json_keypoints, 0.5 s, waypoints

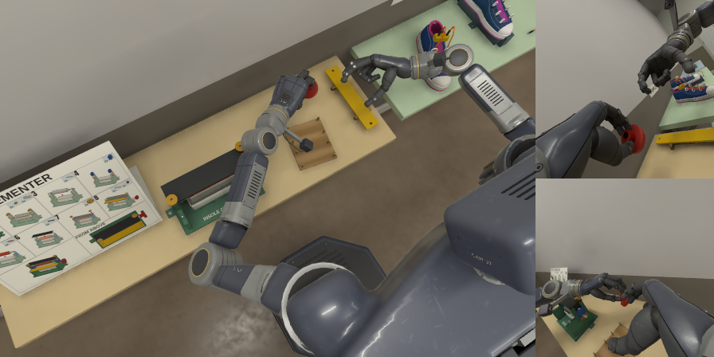R 461 -187 1062, -12 83 -54, 97 22 13, 70, tips 15 4 125, 24 89 126, 6 89 125, -10 41 66, -22 39 60. L 550 -93 1011, 32 -60 -73, -43 60 -68, 16, tips 15 -34 124, 23 -64 125, 5 -64 124, -10 -43 56, -22 -42 51. Base. Camera 135 291 1908, 26 -18 -95, -50 -86 2
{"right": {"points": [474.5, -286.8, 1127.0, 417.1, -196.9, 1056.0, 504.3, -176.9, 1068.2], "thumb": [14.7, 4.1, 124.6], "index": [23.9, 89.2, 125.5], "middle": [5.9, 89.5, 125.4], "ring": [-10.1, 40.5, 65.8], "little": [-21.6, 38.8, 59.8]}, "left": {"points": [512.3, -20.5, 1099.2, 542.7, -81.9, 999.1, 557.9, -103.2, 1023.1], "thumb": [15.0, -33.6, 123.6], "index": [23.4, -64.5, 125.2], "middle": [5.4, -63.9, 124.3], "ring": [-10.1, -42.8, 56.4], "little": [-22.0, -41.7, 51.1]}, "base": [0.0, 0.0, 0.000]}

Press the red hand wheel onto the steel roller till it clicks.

{"right": {"points": [487.0, -269.4, 1100.7, 429.7, -158.9, 1069.8, 518.4, -146.7, 1080.6], "thumb": [14.8, 4.2, 124.6], "index": [23.9, 89.4, 125.5], "middle": [5.8, 89.7, 125.4], "ring": [-10.2, 40.6, 65.8], "little": [-21.4, 38.7, 59.9]}, "left": {"points": [480.8, 25.0, 1121.5, 513.3, -65.2, 1048.6, 519.4, -74.6, 1065.8], "thumb": [16.9, -47.4, 119.3], "index": [22.1, -56.3, 123.0], "middle": [5.4, -58.1, 122.0], "ring": [-10.6, -42.2, 56.8], "little": [-21.6, -41.7, 51.0]}}
